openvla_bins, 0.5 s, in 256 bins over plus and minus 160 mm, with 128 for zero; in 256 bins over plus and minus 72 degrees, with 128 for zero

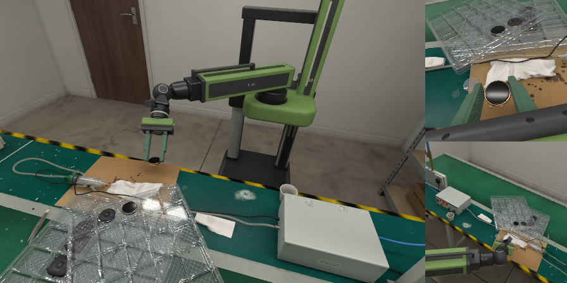R -203 58 784, -4 95 -31, -100 -4 -1, 42. Camera 1346, 4 -81 -59

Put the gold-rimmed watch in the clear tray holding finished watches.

130 169 58 122 142 139 86
